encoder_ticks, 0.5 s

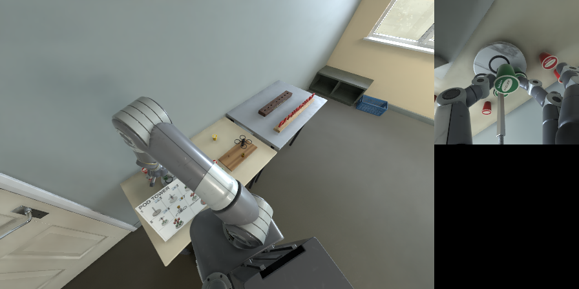R joints -36 47 -4 109 -20 19 -14, 536 262 964, 18 -3 -98, 54 84 7, 34, tips 0 -30 175, 30 95 176, 0 27 177, -30 98 175. Torso joints 956. Base. Camera 8 126 1818, 57 -26 -78, -41 -91 0
1636,2579,1998,3292,1822,2270,1885,34,0,-30,175,30,95,176,0,27,177,-30,98,175,956,0,0,2048

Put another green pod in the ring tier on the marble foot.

1619,2596,1974,3293,1849,2268,1939,20,0,-21,173,30,95,176,0,13,173,-30,97,176,956,0,0,2048
